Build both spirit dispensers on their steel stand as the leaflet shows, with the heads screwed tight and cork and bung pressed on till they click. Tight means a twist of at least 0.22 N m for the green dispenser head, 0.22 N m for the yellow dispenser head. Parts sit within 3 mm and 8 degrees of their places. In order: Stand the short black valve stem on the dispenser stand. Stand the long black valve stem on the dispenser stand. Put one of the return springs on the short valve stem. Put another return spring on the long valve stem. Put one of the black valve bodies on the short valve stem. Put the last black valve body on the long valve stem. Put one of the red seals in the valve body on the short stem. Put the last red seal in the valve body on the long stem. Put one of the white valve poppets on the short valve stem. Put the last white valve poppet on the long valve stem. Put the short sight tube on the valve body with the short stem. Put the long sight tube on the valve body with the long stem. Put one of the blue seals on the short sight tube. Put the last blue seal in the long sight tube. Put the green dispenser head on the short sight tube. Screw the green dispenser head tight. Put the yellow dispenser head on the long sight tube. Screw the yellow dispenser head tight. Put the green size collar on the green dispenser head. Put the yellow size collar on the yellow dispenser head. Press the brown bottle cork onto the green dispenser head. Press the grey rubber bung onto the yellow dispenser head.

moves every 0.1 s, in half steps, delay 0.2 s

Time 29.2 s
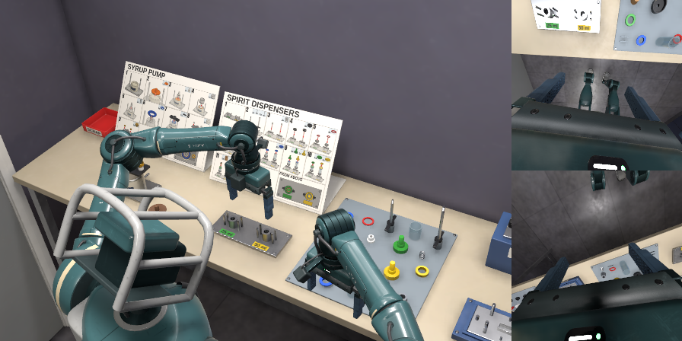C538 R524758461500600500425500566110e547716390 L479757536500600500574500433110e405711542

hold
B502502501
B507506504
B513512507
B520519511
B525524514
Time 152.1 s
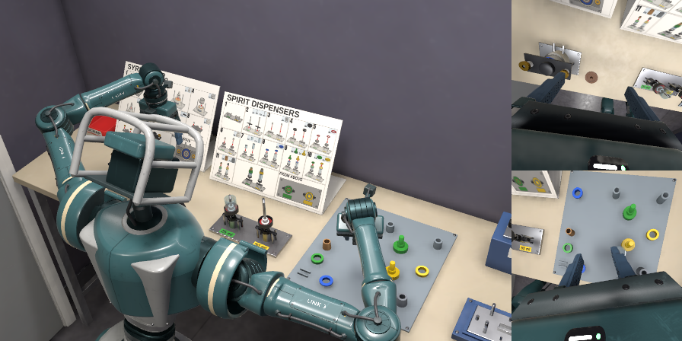C538 R550785531508587549599500483051e542748430 L410767632500600500585500447110e345724597

R523536488
R511518496
hold
hold
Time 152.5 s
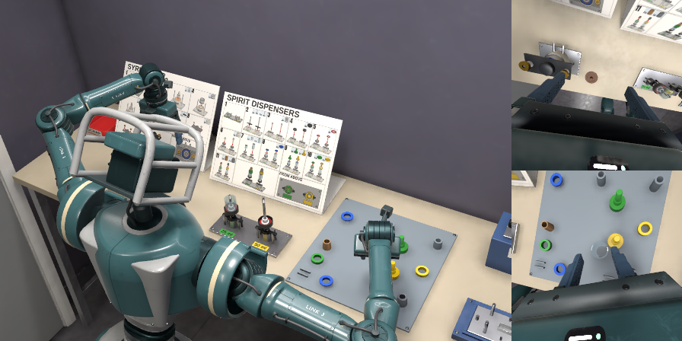C538 R559797527508587549599500483051e539752426 L410767632500600500585500447110e345724597

R498498500
R500500500
R503512507e505488503
R504524513e510482510
R503534515e509486514
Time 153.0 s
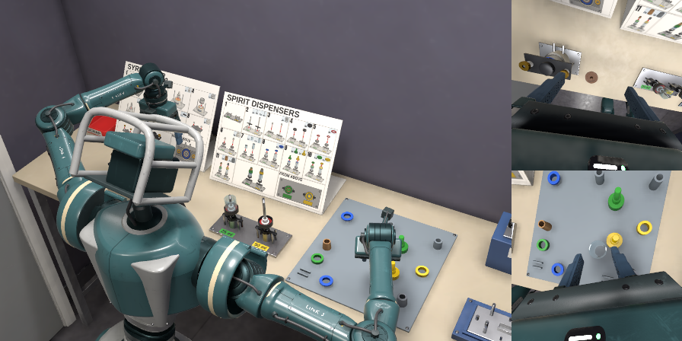C538 R559798527509587549599500483051e539752426 L410767632500600500585500447110e345724597

R504538513e509490514
R503534507
R502528500
R500514500
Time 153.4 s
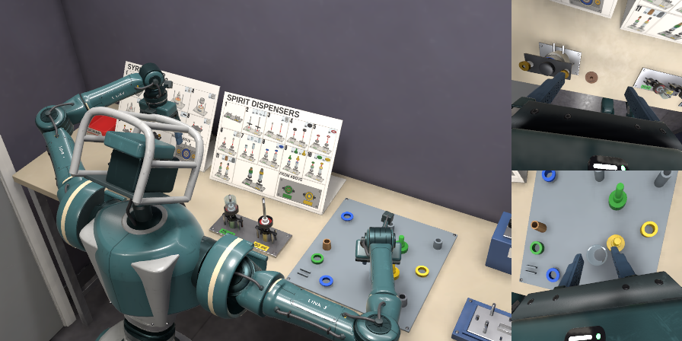C538 R560805530509587549599500483051e541749429 L410767632500600500585500447110e345724597

R500504500
hold
R500500500
R500500500500500500481
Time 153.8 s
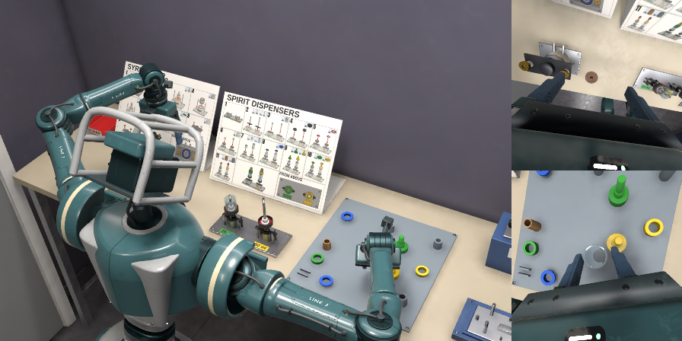C538 R560808530509587549599500483051e542749430 L410767632500600500585500447110e345724597

hold
hold
hold
R500498500
R500484500
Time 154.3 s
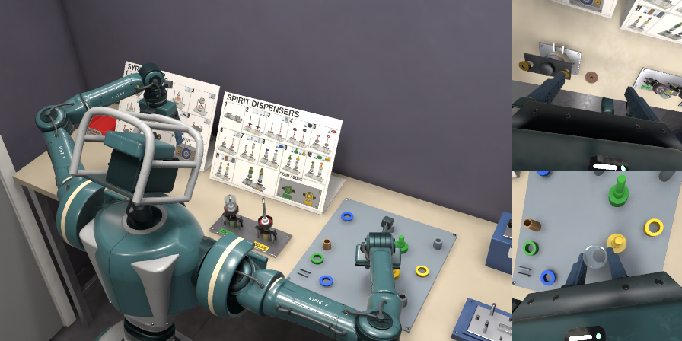C538 R560808530509587549599500483035e542749430 L410767632500600500585500447110e345724597

R500466500502500500496
R498444498
R497426495
R495410493
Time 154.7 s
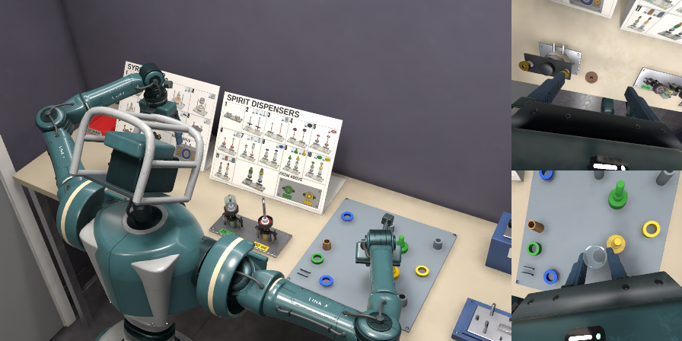C538 R560805530509586550599500483035e541749429 L410767632500600500585500447110e345724597

R494402491
R494400491
R491400492
R482402498
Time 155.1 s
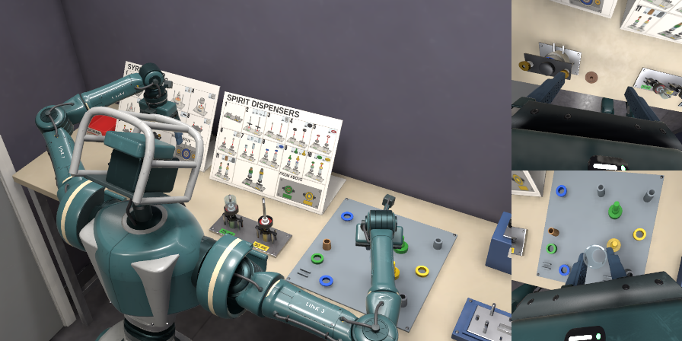C538 R559786528509586550599500483035e540749428 L410767632500600500585500447110e345724597

R468406506
R449420518
R431438531
R418462541
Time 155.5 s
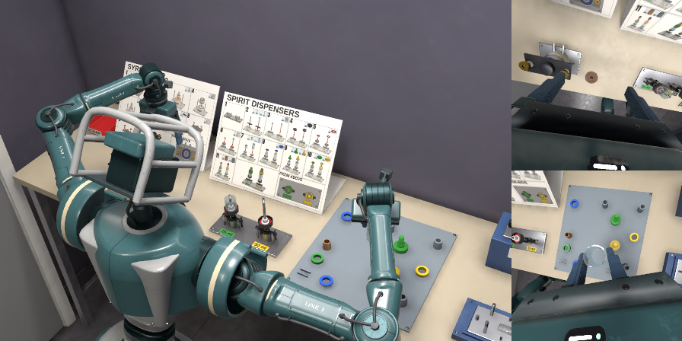C538 R555764528509586550599500483035e542745431 L410767632500600500585500447110e345724597

R413480546
R413494548
R413498550
R410500551e507446569
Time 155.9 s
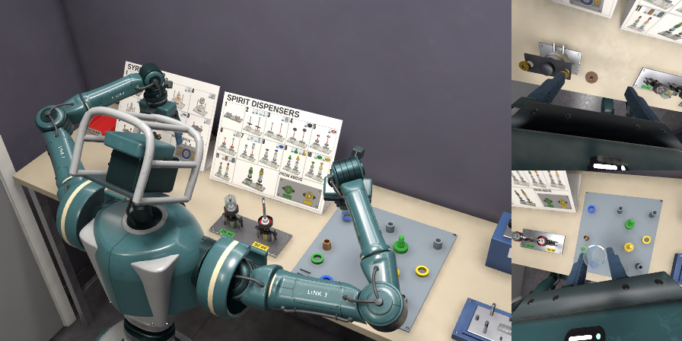C538 R538755536509587549599500483035e546737440 L410767632499600500585500447110e345724597

R410500551e502442574
R411498549e497444579
R411500549e489444586
R413500550e480444588
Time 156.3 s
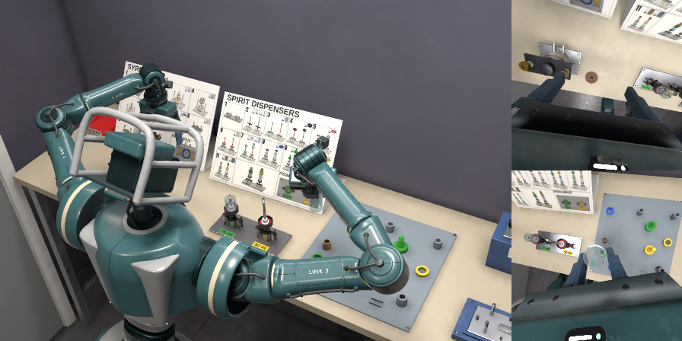C538 R518755547509587549599500483035e548725455 L410767632499600500585500447110e345724597

R413500550
R412500552
R416506553
R438526553
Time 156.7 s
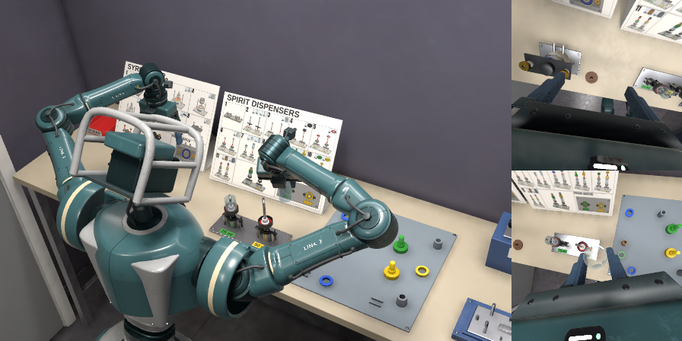C538 R498755558508587549599500483035e544713475 L410767632499600500585500447110e345724597

R466544548e475494562
R491544535
R504534521
R506518509
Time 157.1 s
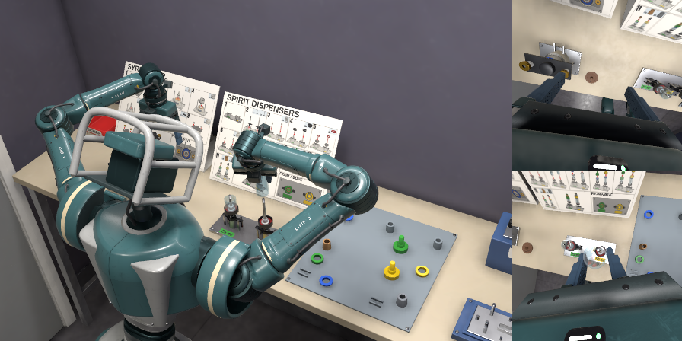C538 R485760570508587549599500483035e537708493 L410767632500600500585500447110e345724597

hold
R500500500
hold
hold
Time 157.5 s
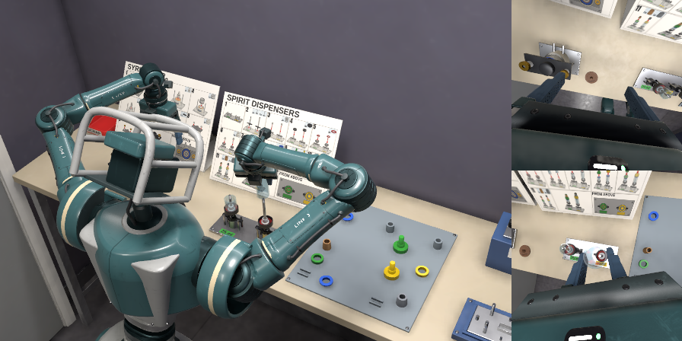C538 R485765573508586550599500483035e537710496 L410767632500600500585500447110e345724597

hold
R500502498
R500504498
R500506500498500498500
R500508500
R500510500500500500500
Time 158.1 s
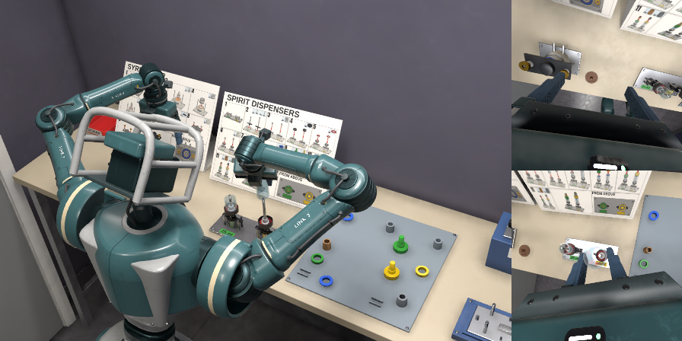C538 R485765572508587549599500483035e537710496 L410767632500600500585500447110e345724597

R500514500
R500518500
R500532500
R500548500
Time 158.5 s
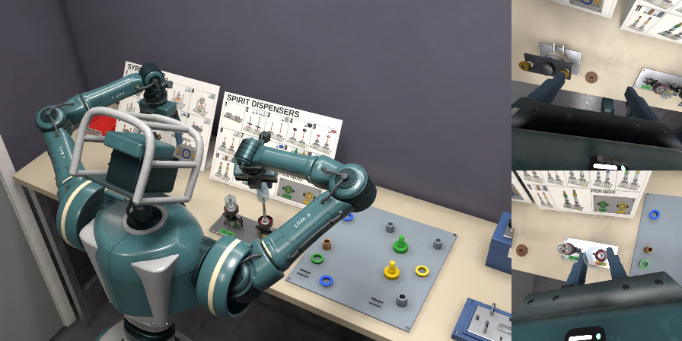C538 R485768573508587549599500483035e537710497 L410767632500600500585500447110e345724597

R500558500
R500562498
R500560498e501522516
R500554500
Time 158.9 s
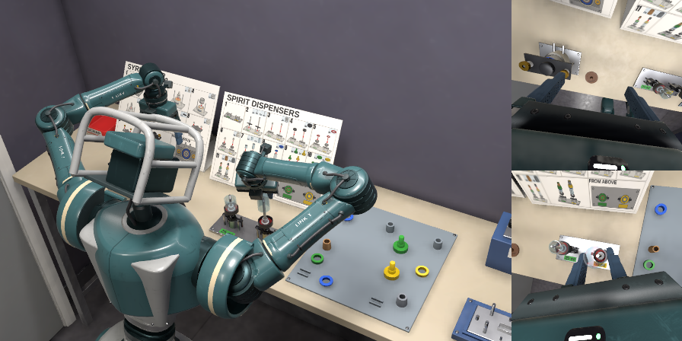C538 R485779573509587549599500483035e538715500 L410767632500600500585500447110e345724597

R500538500
R500522500
R500512500
R500506500
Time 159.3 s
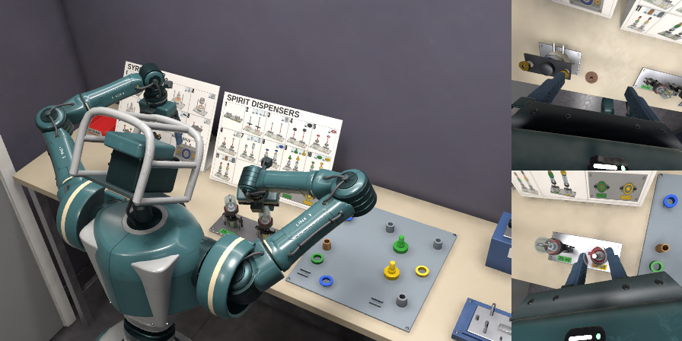C538 R485789573509587549599500483035e539719503 L410767632500600500585500447110e345724597

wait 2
R500500500
hold
R500500500500500500513
hold
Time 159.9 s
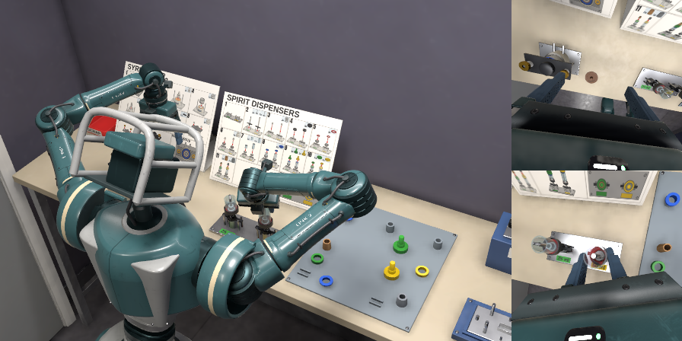C538 R485790573509587549599500483035e539721503 L410767632500600500585500447110e345724597

hold
hold
hold
hold
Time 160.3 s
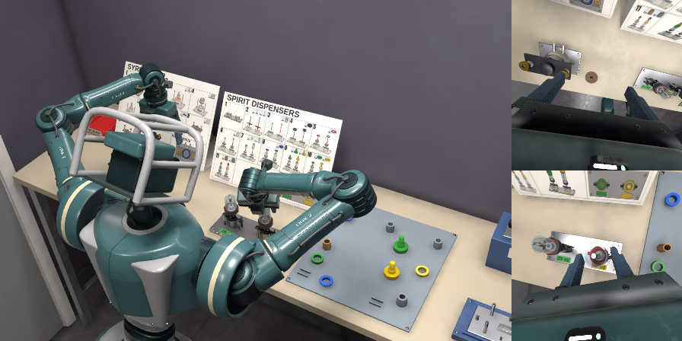C538 R485790573509587549599500483048e539721503 L410767632500600500585500447110e345724597

R500488492
R498474479
R494468458
R498476440e511480457
R520502441
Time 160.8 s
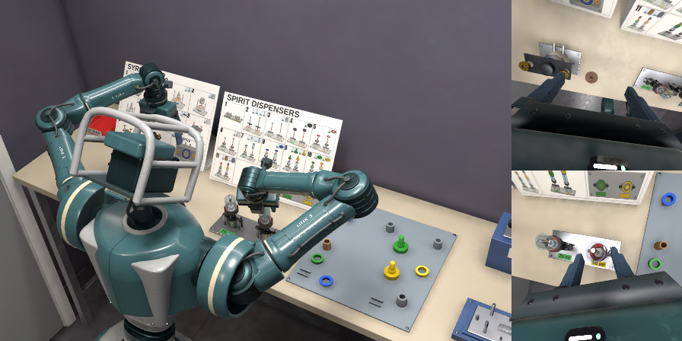C538 R485787569509587549599500483048e539719501 L410767632500600500585500447110e345724597

R544530454500498500500
R565546478498496502500
R581546504498496502503
R589540526500496500500e520532451
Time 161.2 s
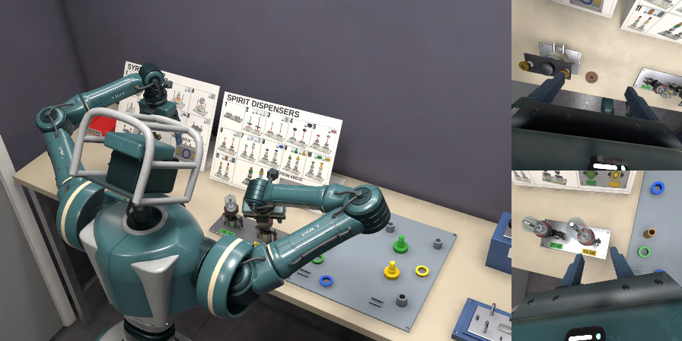C538 R491789558508586550599500484048e544720490 L410767632500600500585500447110e345724597

R588532540
R588528548500498498500
R588530548500498500500
R589530546500496500500
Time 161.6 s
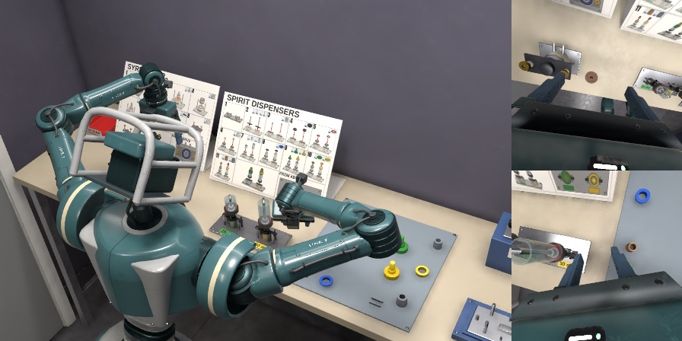C538 R510797565507587550599500487051e549728479 L410767632500600500585500447110e345724597

R588528548500496500503e502514509
R586528552e497508524
R583530555500498498500
R574532560500496498500
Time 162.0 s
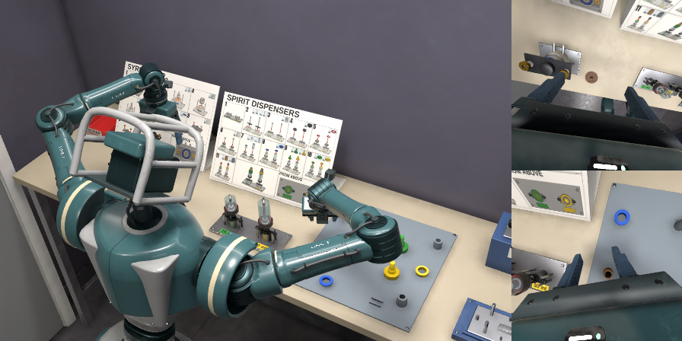C538 R530803575505587549599501489054e550732479 L410766632500600500585500447110e345724597

R563532562
R543526551
R524516535
R509506518
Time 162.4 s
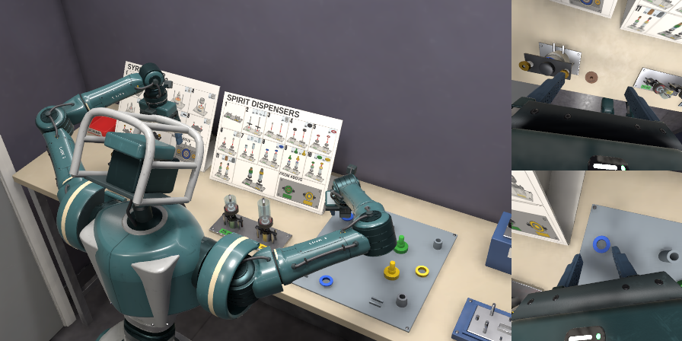C538 R545811588504587549600500491054e549737489 L410767632500600500585500447110e345724597

hold
hold
hold
R499506506500498500500
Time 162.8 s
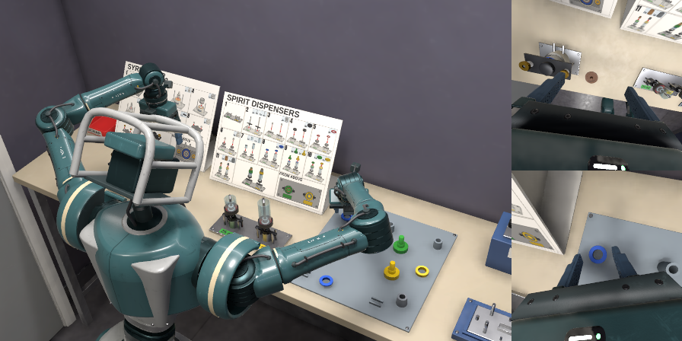C538 R547812591504587550600500491054e548739493 L410767632500600500585500447110e346724597

R500512512
R500520510
R499524506
R499522504
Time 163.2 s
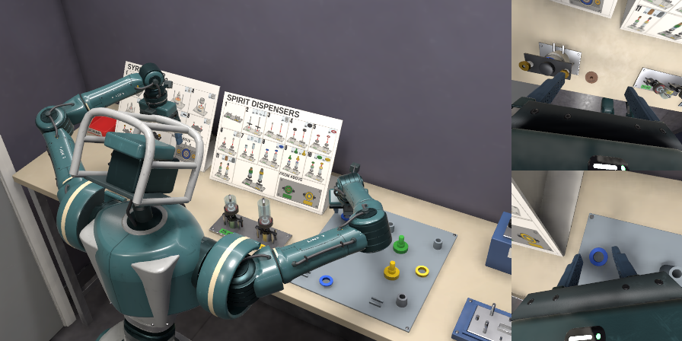C538 R547814593504587550600500492054e548740494 L410767632500600500585500447110e346724597

R500518500
R500510500
hold
R500500500
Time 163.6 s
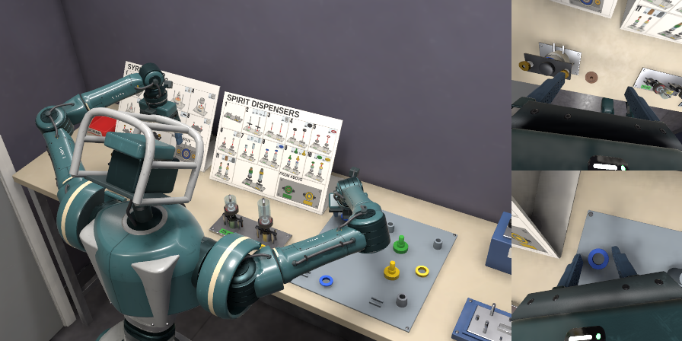C538 R547818594504587550600500492054e547743496 L410767632500600500585500447110e346724597

hold
R500500500500500500465
hold
hold
hold
